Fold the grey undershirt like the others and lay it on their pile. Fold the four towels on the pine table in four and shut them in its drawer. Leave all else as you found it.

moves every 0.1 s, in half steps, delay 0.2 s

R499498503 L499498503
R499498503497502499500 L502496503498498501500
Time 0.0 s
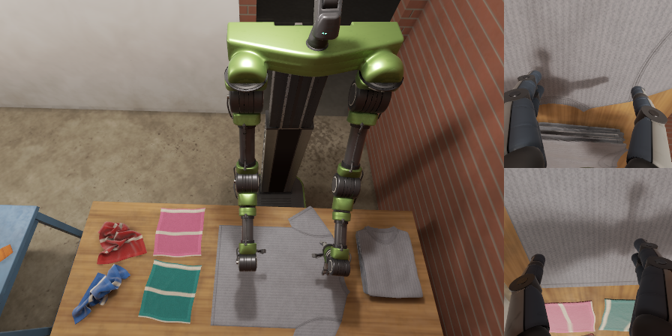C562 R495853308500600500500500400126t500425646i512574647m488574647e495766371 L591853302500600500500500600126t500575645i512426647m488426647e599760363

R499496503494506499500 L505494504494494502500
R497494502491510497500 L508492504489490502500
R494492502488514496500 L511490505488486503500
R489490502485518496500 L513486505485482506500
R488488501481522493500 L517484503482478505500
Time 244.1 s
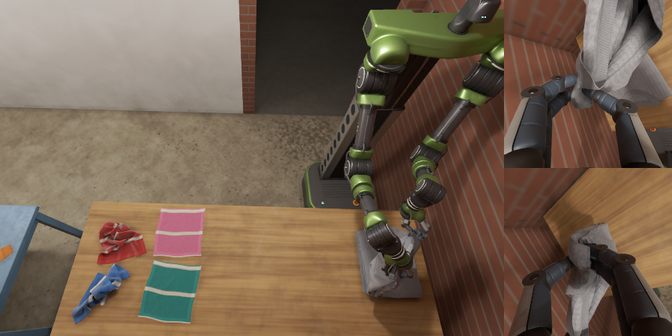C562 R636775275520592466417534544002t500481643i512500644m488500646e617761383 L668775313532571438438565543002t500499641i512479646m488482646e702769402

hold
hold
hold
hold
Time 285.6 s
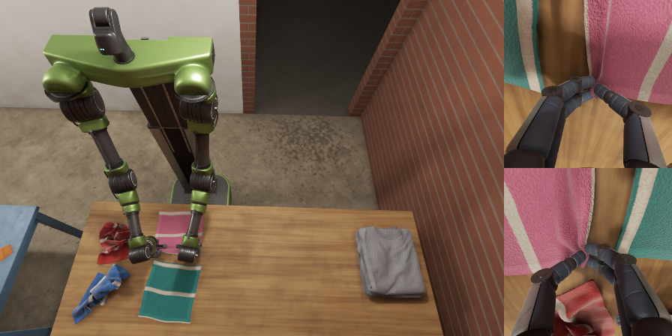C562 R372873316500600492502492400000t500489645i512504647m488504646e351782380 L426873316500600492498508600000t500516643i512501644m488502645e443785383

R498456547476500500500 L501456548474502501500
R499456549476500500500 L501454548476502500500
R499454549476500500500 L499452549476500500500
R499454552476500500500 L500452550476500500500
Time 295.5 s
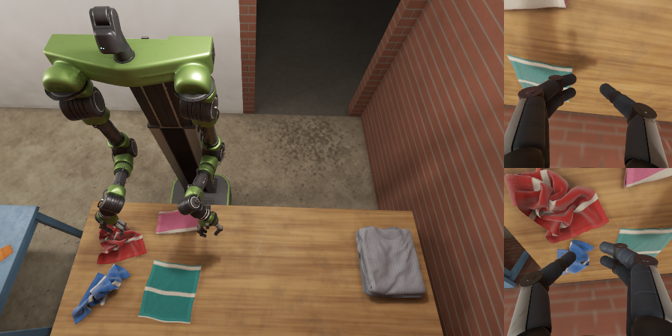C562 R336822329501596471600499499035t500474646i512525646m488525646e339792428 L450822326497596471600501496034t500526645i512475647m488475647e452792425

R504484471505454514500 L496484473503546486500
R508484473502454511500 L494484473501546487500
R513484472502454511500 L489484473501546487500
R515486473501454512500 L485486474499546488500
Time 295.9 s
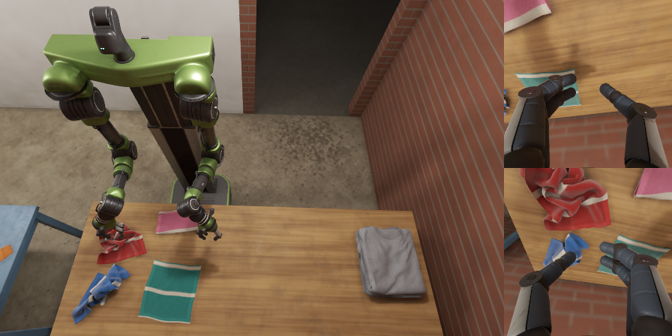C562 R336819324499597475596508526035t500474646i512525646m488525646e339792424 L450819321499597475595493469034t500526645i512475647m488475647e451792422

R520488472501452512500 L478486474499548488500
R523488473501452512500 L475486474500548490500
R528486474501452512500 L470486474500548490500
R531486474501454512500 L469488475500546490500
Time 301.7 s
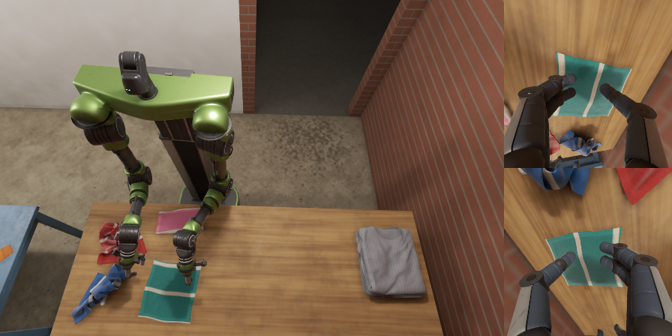C562 R364837290497598479525521595035t500474646i512525646m488525646e356814398 L428836282498598479503479402034t500526645i512475647m488475647e461814386

R499532503e501546494 L501532502e498546494
hold
hold
hold
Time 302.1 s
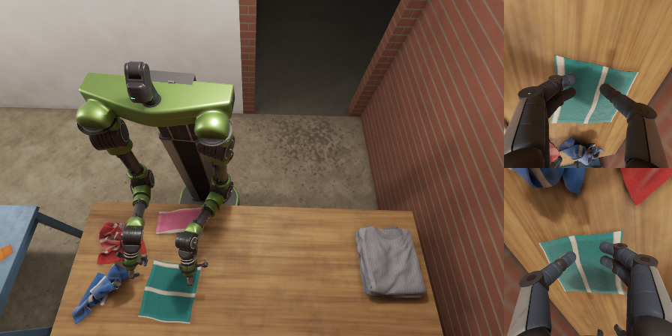C562 R364845290497598479525521595035t500474646i512525646m488525646e356823398 L429845282498598479503479402034t500526645i512475647m488475647e461823386

hold
R501500502 L499500503
hold
R501500497 L498500497
R502502484 L494502485
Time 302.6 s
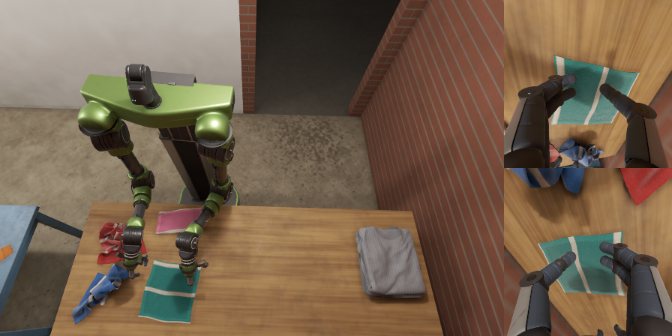C562 R364846290497598479525521595035t500474646i512525646m488525646e356824398 L429845282498598479503479402034t500526645i512475647m488475647e461824386

R504508466503498501500 L490508468503500501500
R508514444504498499500 L484516448504502499500
R508520427506496498500 L479520430506502498500
R508526420506496498500 L478526421506502498500
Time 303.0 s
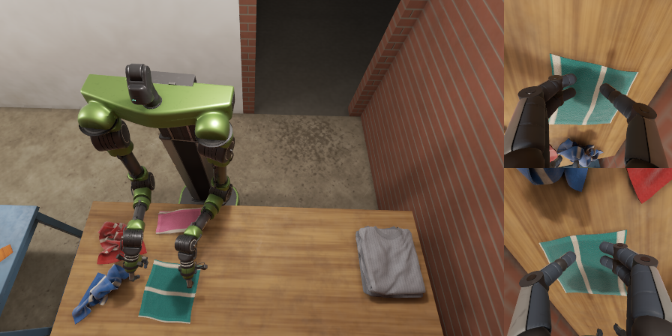C562 R364846286497598480525520595035t500474646i512525646m488525646e356824395 L428846279498598480503480402034t500526645i512475647m488475647e460824384

R507530418506496501500 L477528419506502498500
R507532418504498499500 L478532421506502501500
R507532421504498499500 L479532422506502501500
R505534422504496499500 L482536423504502499500
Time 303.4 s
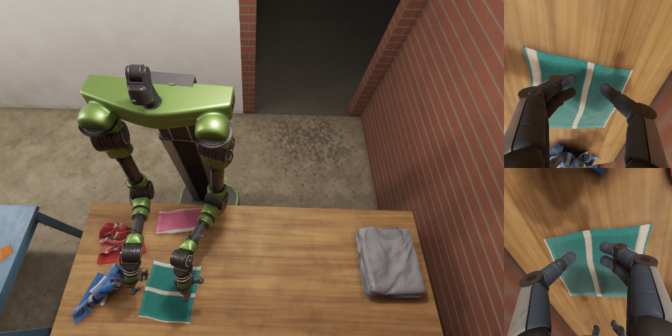C562 R366851272498599484523516596035t500474646i512525646m488525646e358822383 L424851265499599484501484401034t500526645i512475647m488475647e455822371

R503538423507496500500 L484538424506502498500
R502540424509496499500 L484542424509504499500
R500544425511496498500 L486544425512504499500
R499546428512496499500 L488546429512504499500
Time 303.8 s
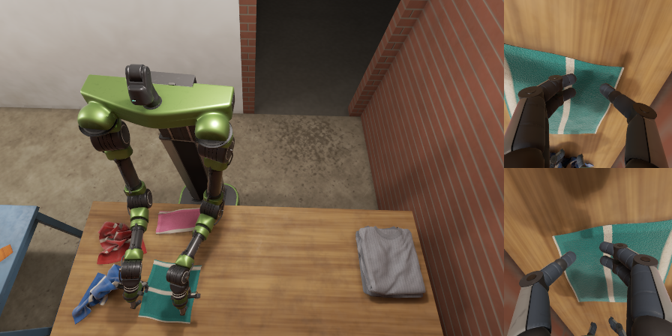C562 R367858259498599488521512597035t500474646i512525646m488525646e360817369 L420858252499599488500488401034t500526645i512475647m488475647e451817358

R498548433512496499500 L490546435511504498500
R499540448509496499500 L493540447509504499500
R498530465506496498500 L494530463507504500500
R498516482 L497516481
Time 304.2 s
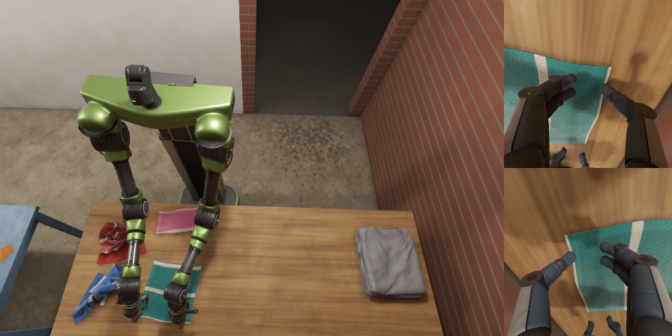C562 R366866246499600496519504598035t500474646i512525646m488525646e361808354 L418866240500600496497496400034t500526645i512475647m488475647e447808344

hold
hold
hold
R501498502
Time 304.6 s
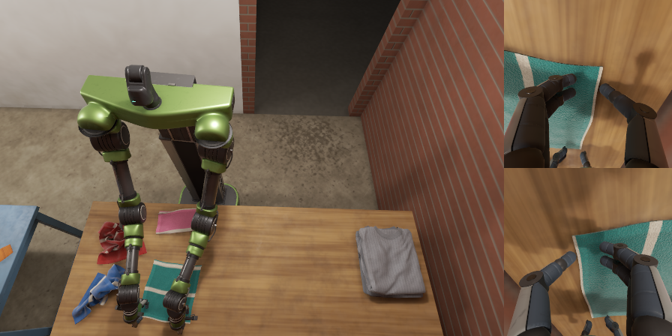C562 R366869243500600498517502598035t500474646i512525646m488525646e361803347 L418869236500600499496499400034t500526645i512475647m488475647e445803336

R501500502 L501502502
R501508502504500499500 L501510502502500499500
R501512502507500500500 L499518503504500499500
R501514502507502500500 L499524503507500500500
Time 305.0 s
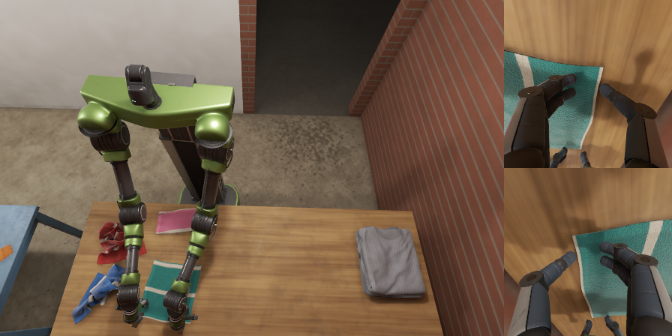C562 R366869242500600498517502598035t500474646i512525646m488525646e361803347 L418869236500600498496498400034t500526645i512475647m488475647e445803336

R501512502507502500500 L498526501509500499500
R501512502507500500500 L498524501
R501510502507500500500 L499522503506500498500
L499520506
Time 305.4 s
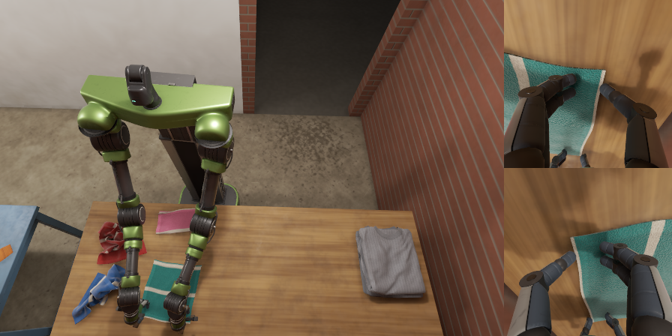C562 R366872242500600503518497598035t500474646i512525646m488525646e361801344 L418874236500600503496503400034t500526645i512475647m488475647e445800334

R501504502 L501514504
L501510504m500501500
R500506500 L502508506
R500506500 Lt500496499i500503499m500503499
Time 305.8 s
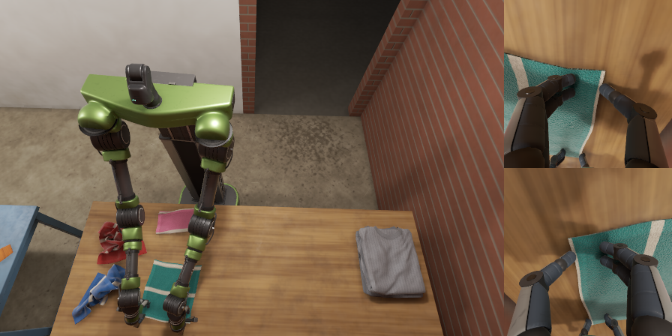C562 R367873243500600505518495598035t500474646i512525646m488525646e361798341 L417874235501600504496504400035t500526645i512474646m488474646e444797330

R499506503 L500506507t500493499i500506499m500506499
hold
L501504504
R499504503 Lt500499500
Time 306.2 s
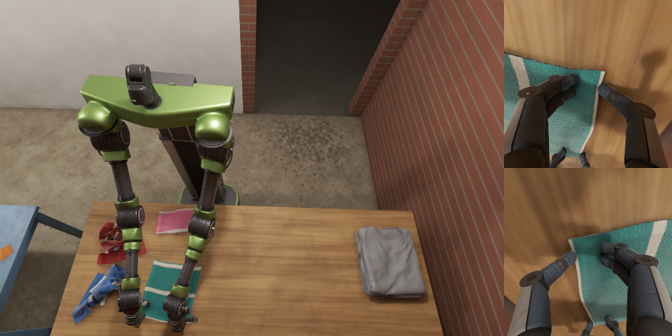C562 R367874243500600505518495598034t500475645i512525646m488526646e361798341 L417874236501600505496505400028t500522644i512477646m488476645e444797331

hold
Lt500502501i500501501m500501501
Li500500501m500500501
Rt500498501i500499501 Lt500503501
Lt500502501
Rt500504500i500495500m500495500 Lt500498500i500503500m500503500
R499506503i500494500 Lt500489496i500510497m500510497
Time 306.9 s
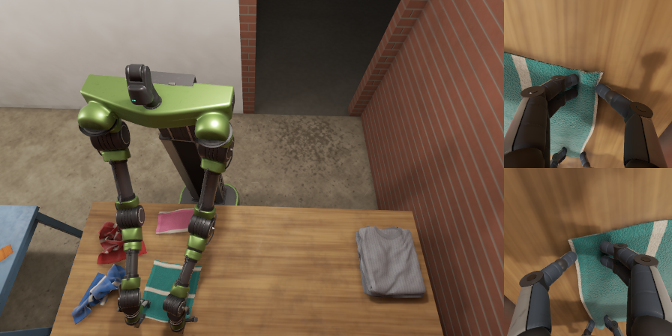C562 R367874243500600505518495598034t500475645i512525647m488526646e361798341 L417874236501600505496505400025t500520645i512478646m488478646e444797331

Rt500505500 Lt500480491i500517494m500517494
Rt500504500i500494500m500495500 Lt500477489i500520493m500520493
R499504506t500504500i500494500m500495500 Lt500483492m500516495
Rt500504500 L501502502i500513496
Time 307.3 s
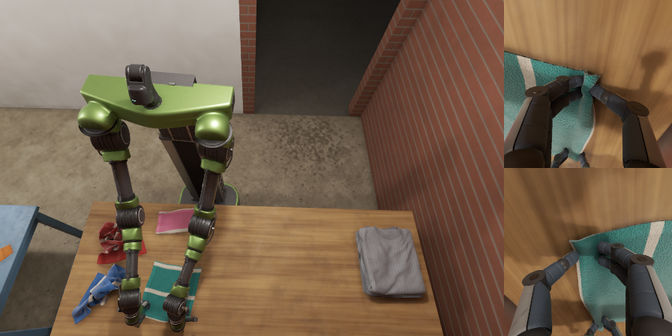C562 R367874242500600505518495598026t500479645i512521647m488522646e361798341 L417875236501600505496505400005t500509640i512487643m488487643e444797331

Rt500504500i500494500m500495500 Lt500488495m500513496
Rt500504500i500494499m500496500 L501504502t500487494i500513495m500513495
Rt500504500m500496500 L501506502i500514495
Rt500504500i500495500m500495500 Lt500486493m500514494
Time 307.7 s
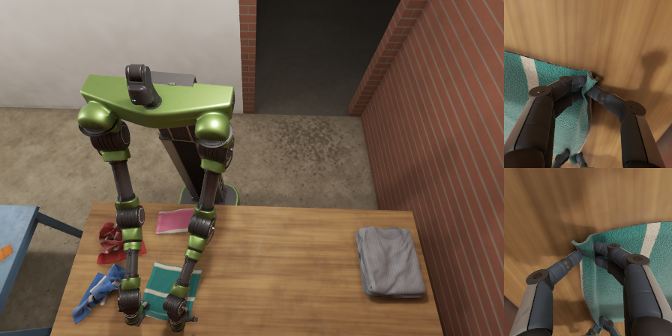C562 R367874243500600505518495598016t500483645i512516647m488517646e361798341 L417875236501600505496505400000t500506640i512490643m488490643e444797331

Rt500504500i500496500
Rt500504500i500496500m500496500
R499506503t500504500i500495500m500495500 Li500515494
Rt500505500i500497500
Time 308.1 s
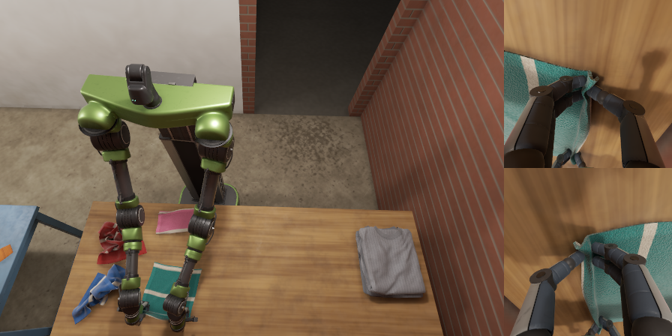C562 R367874243500600505518495598009t500487645i512513647m488513646e361798341 L417875236501600505496505400000t500506640i512490644m488490643e444797331

Rt500505500i500499500m500495500 Lt500486493
Rt500501500m500494500 L501504502
R499506503
Rt500504498i500497499m500497499 L499506503
Rt500515493i500489496m500490495 Lm500515494
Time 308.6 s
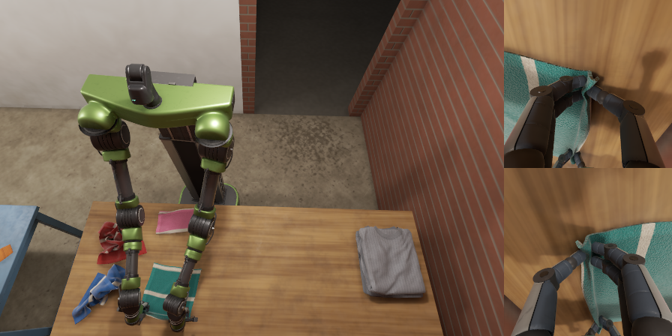C562 R367874243500600505518495598006t500488647i512513647m488510647e361798341 L417875236501600505496505400000t500505640i512490644m488490644e444797330

Rt500524487i500482492m500483491
R498504504t500528484i500478490m500479489 L502506503
Lt500485493
R498504504
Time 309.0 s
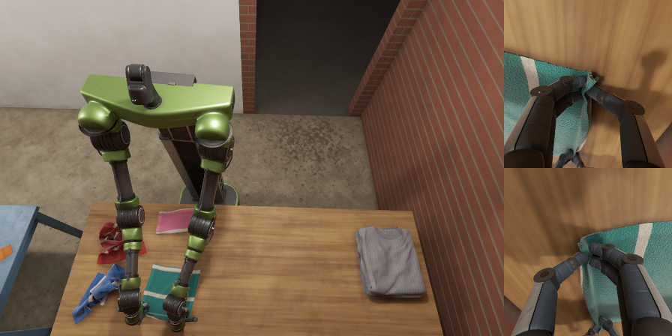C562 R367874243500600505518495598000t500492644i512509646m488507646e361798341 L417875236501600505496505400000t500506640i512490644m488491644e443797330

Lt500485492
Li500516493
R498506504
L502506503
hold
hold
hold
hold
hold
hold
hold
hold
Lt500485492m500516493
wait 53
R498498508496500501500 L502500511496500501500
R500492514491500501500 L503490515491500501500
R500482524484500501500 L504480524484500501500
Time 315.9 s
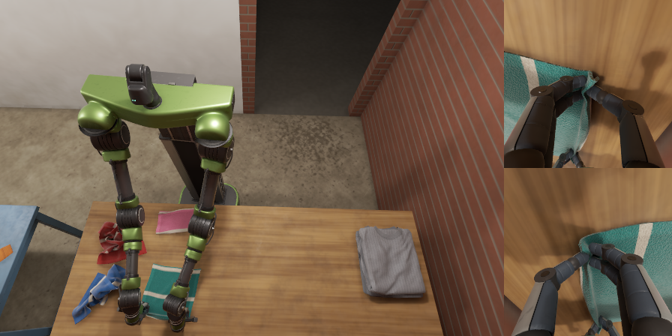C562 R367874243500600505518495598000t500493644i512509646m488507646e361798341 L417875236501600505496505400000t500505641i512490644m488491644e444797330

R501470530479500502500 L505468533478498503500t500484492
R501462540473500504500 L506460542473498504500
R503456547471500503500 L507454546469500504500
R504456548469500504500m500481490 L506454549471500503500t500484491i500516493
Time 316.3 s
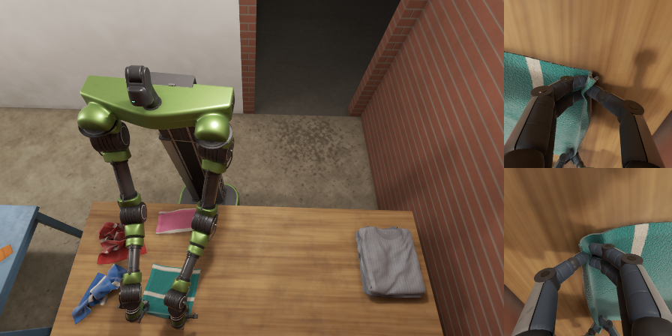C562 R367872245500600497518503598000t500493644i512509646m488507646e361806350 L417872238500600497496497400000t500505641i512491644m488491644e446805339

R504454548471500503500 L506452549471500503500
R505454550473500504500 L506452549472500502500
R503452551475500502500 L508452550474500501500
R504454553475500502500 L507454553475500502500m500516493
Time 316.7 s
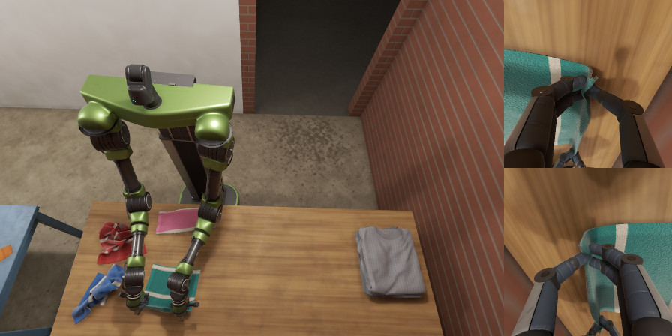C562 R368864252498598480518520596000t500493644i512509646m488507646e360815366 L418864245498598480497480402000t500505641i512491645m488491645e450815355

R504460555475500502500 L505458554475500502500
R505468557473500504500 L507468556475500502500
R505478557473500504500 L507478556475500502500i500517493
R505492557476500504500 L507492556475500502500t500483491
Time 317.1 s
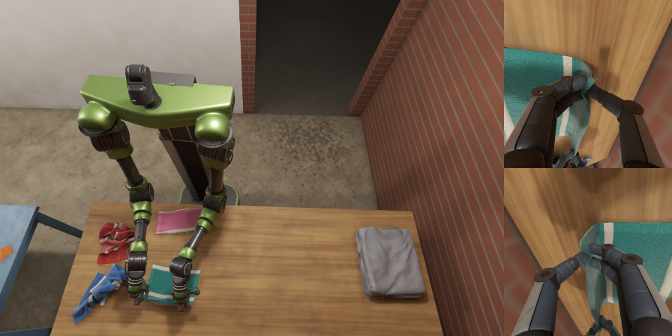C562 R368856260497594466517535592000t500493644i512509646m488507645e359821380 L419857254496594465497465406000t500505641i512491645m488491645e454821369

R507502556479500502500 L507502556478500503500
R505514557481500503500 L507514556479500502500m500516492
R505522557479500502500 L508522558479500502500t500482490i500517492m500517492
R505528554482500502500 L507528556482500502500
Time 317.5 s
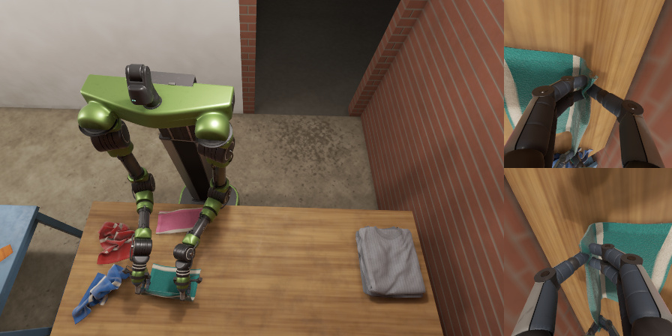C562 R369854269495588452516548586000t500493644i512508645m488507645e357824395 L420854263495588452498452412000t500506642i512491645m488491645e459824383

R505530550484500501500 L506530552484500501500
R504528541487500502500 L505528540487500502500
R502526532488500501500 L504526531488500501500
R501518519 L503518519
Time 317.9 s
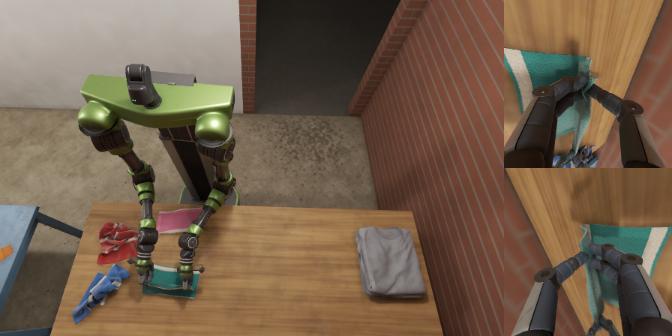C562 R370858278494582443515557581000t500493644i512508645m488507645e354825407 L421858272494582443498443418000t500506642i512491645m488491645e465825394

R500508510
hold
hold
hold
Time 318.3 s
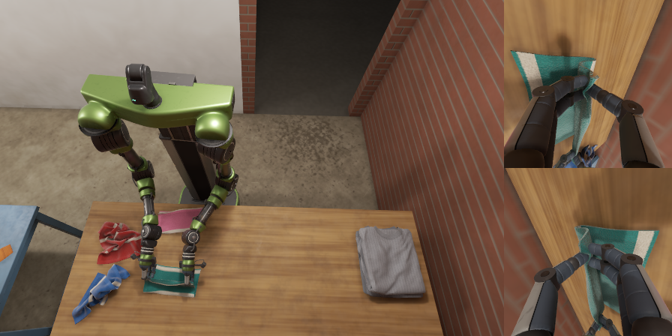C562 R371861282494579439515561578000t500493644i512508645m488507645e353824413 L422861275493579439498439421000t500506642i512491645m488491645e467825399

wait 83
R501508509498502501500 L504508509498500501500
R504518517496502501500 L505516518496500501500
R506528527494502502500 L506526527493500500500
R507534532491500501500 L507530532491500501500
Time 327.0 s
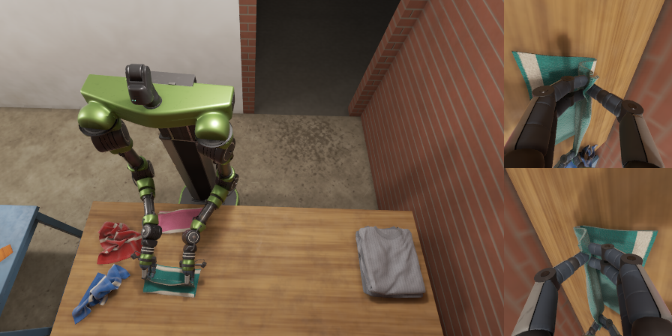C562 R371861283493579439515561577000t500493644i512508646m488507645e353824413 L422862276493579439498438421000t500506642i512491645m488491645e467825399

R506538534 L506536534491500501500
R505538533493500500500 L505538533
R503536529 L505538528496500501500
R501532523496500501500 L503530522496500501500
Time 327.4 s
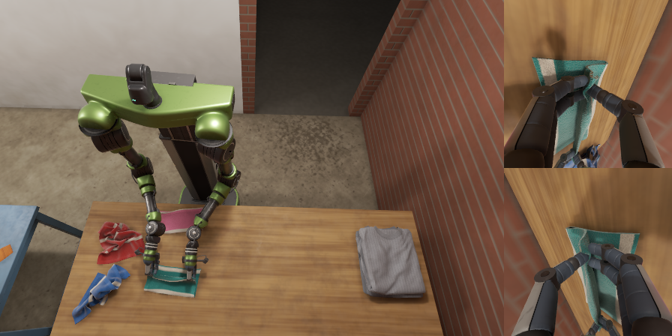C562 R372867288493576436515565575000t500493644i512508646m488507645e351824417 L423867281493576435499435424000t500506642i512491645m488491645e470824404

R501520516 L501520516
hold
L501502504
R499500503
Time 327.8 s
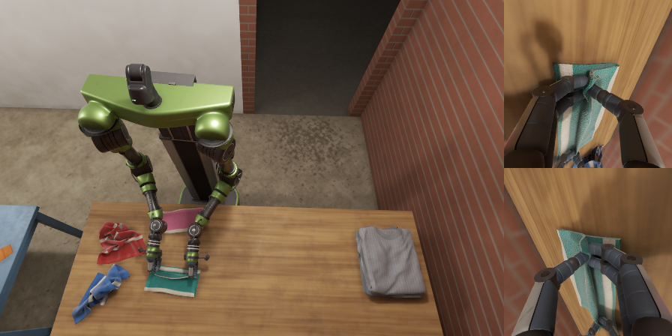C562 R373872291493575434515566573000t500493644i512508646m488507645e350824420 L423872284493574434499433426000t500506642i512491645m488491645e472824406

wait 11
R499500503 L501500502
hold
hold
hold
R501500504 L501498504
R502500513 L503500515
R502500525 L504500527
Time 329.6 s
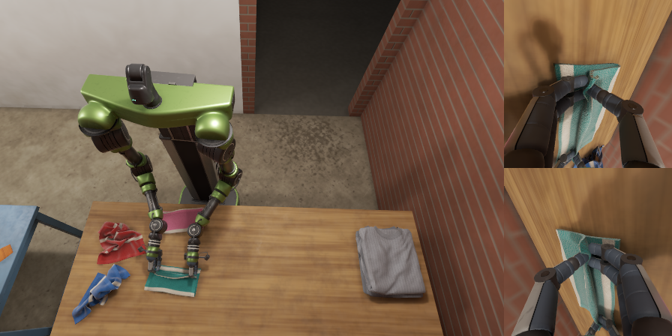C562 R373872291493575434515566573000t500493644i512508646m488506645e349824420 L423872285493574434499433425000t500506642i512492645m488492645e472824406

R502500532 L504500534
R503500537 L505498535
R503500537 L505498535
R505500535 L505500535
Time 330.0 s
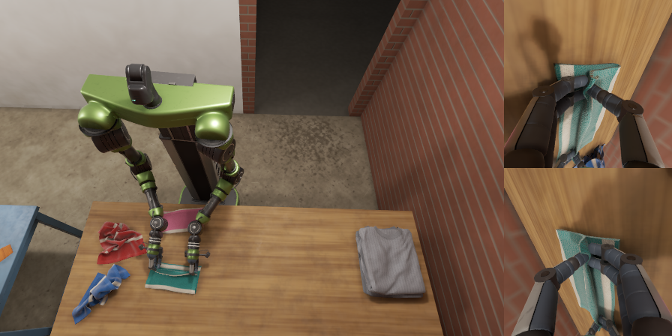C562 R373872295493575434515566573000t500493644i512508646m488506645e348823422 L423872289493574434499433425000t500506642i512492645m488492645e474823408

R504500534 L505500535
R504500534497502499500 L505500535
R502500535 L505500535500498500500
R503500537 L505500535
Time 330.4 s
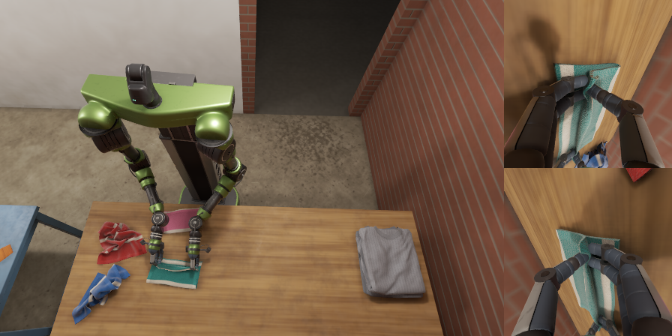C562 R374872301493575434515566573000t500493644i512508646m488506645e346822426 L424872294493574434499433426000t500506642i512492645m488492645e477822412

R503500537500500500500 L504500534
R502502532 L505500533
R501502523 L503500522
hold
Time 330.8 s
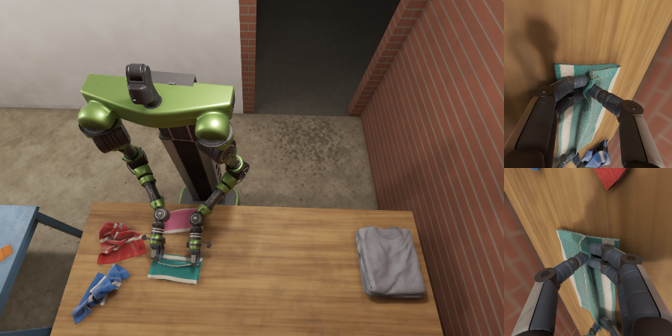C562 R374872307492574433515567573000t500493644i512508646m488506645e342821430 L425872300493574434499433425000t500506642i512492645m488492645e481821415

hold
hold
hold
hold
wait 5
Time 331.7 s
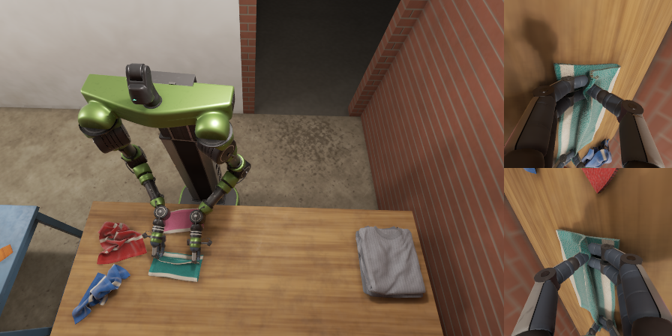C562 R375873309492574433515567573000t500494644i512508646m488506645e341820431 L425872302493574434499433425000t500506642i512492645m488492645e483820416

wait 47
R498498501 L499498503
R499496503t500517490i500487493m500487494 L501494504t500487493i500512494m500512494
R501492504t500502497i500498497m500499498 L501492504t500500499i500501499m500501499
R501490504t500489501i500509500m500511501 L501490504t500512503i500491501m500491501
R501490504t500486502i500510501m500513502 L501490504t500514504i500489502m500489502
R499490506t500486502i500511501m500513501 L502490506498502501500t500515504i500490502m500489502
R502494513t500492501i500506501m500507501 L503494515t500508502i500494501m500494501
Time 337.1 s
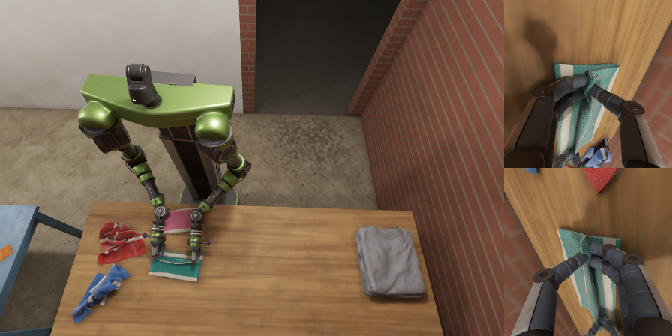C562 R375872309493574433515567573002t500491643i512511645m488509645e340820432 L425871303493574434499433425003t500509642i512489645m488489645e483820416

R502496525t500498500m500502500 L504496527t500502500i500498500m500499500
R505498540t500501500i500502500 L504498541
R506498549m500499500 L504500548
R506500552i500502500 L505500550502500499500t500499500
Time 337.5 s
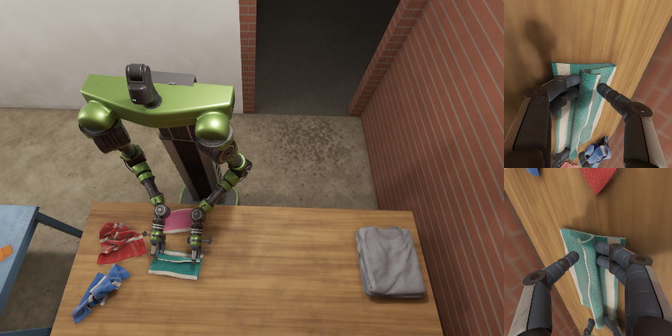C562 R375871311492574433515567573025t500478645i512519646m488520646e339820433 L425870305492574433499433426025t500522646i512480647m488480647e485819418

R505494547503498501500i500501501 L505496547
R505478540507498500500 L503478539506500498500
R504458531513500498500 L502458532512500499500
R502444518515502497500i500498500 L502442518516500499500
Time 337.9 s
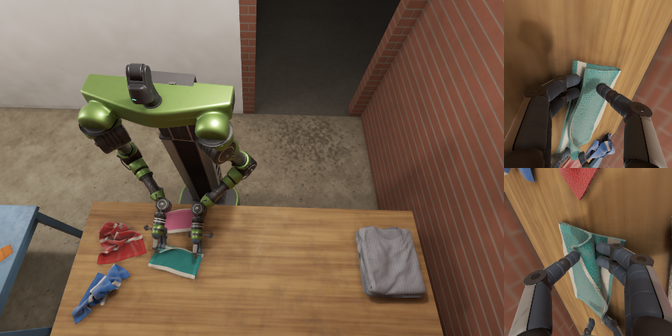C562 R376870319492574433515567573024t500479645i512520646m488519646e333817436 L426870313493574434499433426023t500521646i512480647m488480647e492817419

R501438509518502498500 L502438511519498499500
R498438501519502497500 L500438500521498498500
R499438496522502497500 L499438496521498498500
R499440491522502497500 L499438491521498498500
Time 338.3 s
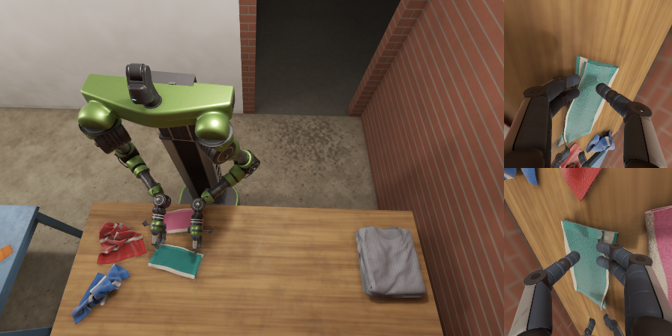C562 R376862324493579440516561578023t500479645i512520647m488519646e330816438 L427862317493579440499439420023t500521646i512480647m488481647e495815421

R499440488522502497500 L499440488522498500500
R499440484519502497500 L499440484522498500500
R498440479519500497500 L498440479522498500500
R498442475519500497500 L496442476521500498500
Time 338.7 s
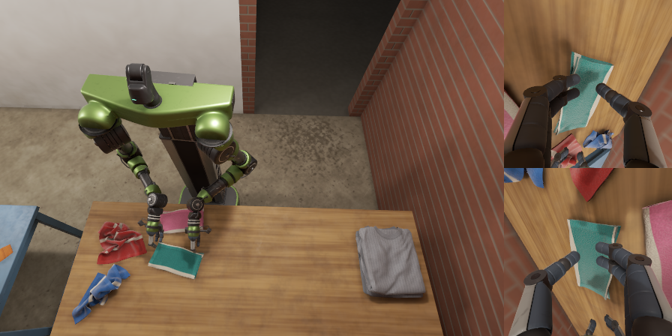C562 R376852323494587450518550585023t500479645i512519647m488519646e334817436 L427852316495586450500450414023t500521646i512480647m488481647e491817420

R498446472519500497500 L496446473518500498500
R498454475516502499500 L498456475515500497500
R498464479512502499500 L497466478512500499500
R498478487507500500500 L498480487
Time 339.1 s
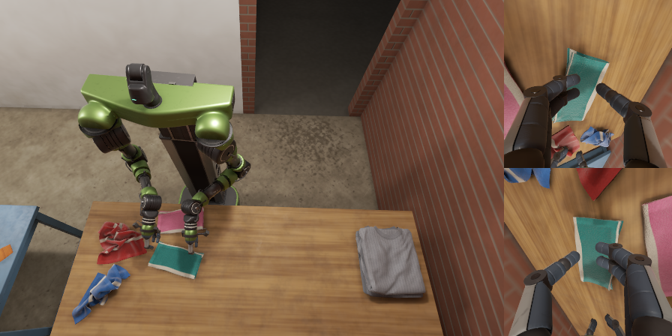C562 R376843319496592461520539590023t500479645i512519647m488519646e342821430 L426842313495592461500461408023t500521646i512480647m488481647e482821415

hold
L500494500
hold
hold
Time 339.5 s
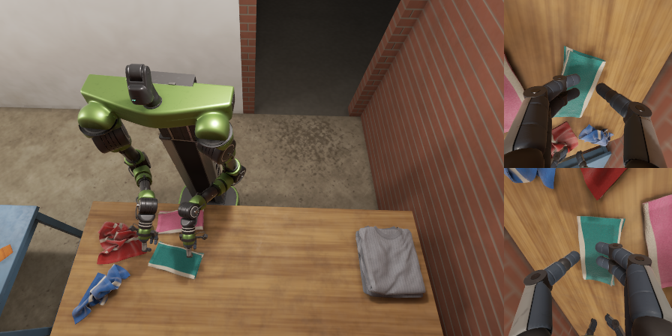C562 R375838316496594466520534592023t500479645i512519647m488519646e346823424 L426838309496594466500466406023t500521646i512480647m488481647e476823410

hold
B498496501
B495488504
B491478508
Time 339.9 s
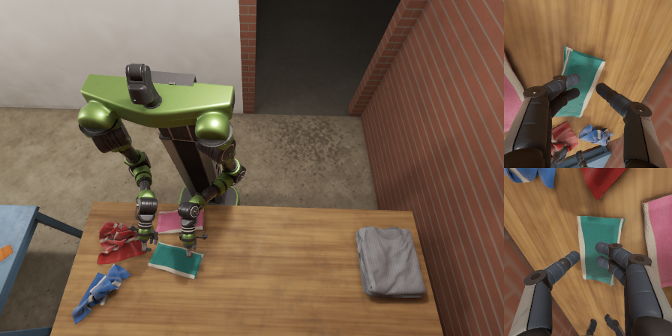C562 R375838316496594466520534592023t500479645i512519647m488519646e346823424 L426838310495594465500465406023t500521646i512480647m488481647e476823410

B488468511
B485460513
B482453515
B479447518
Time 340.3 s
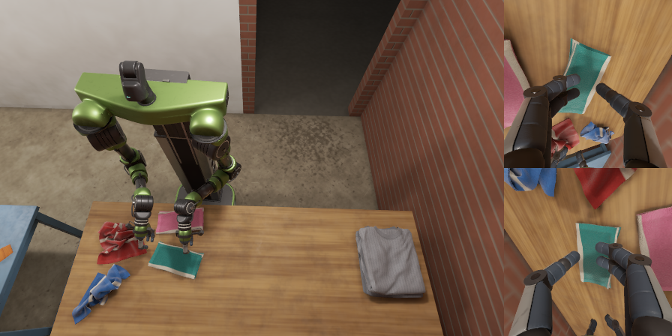C562 R369838320497594466518534592023t500479645i512519647m488519646e339823427 L420838315496594465502465406023t500521646i512480647m488481647e469823415

L501500502 B477441520
B476437522
B475434522
B474432523
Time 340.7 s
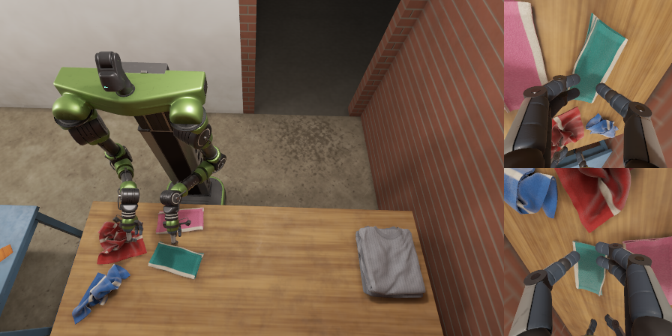C562 R352838329499594466513534593023t500479645i512519647m488519646e318823433 L403838326498594465507465406023t500521646i512480647m488481647e449823429

B474432523
B475433523
B476436521
B477439520
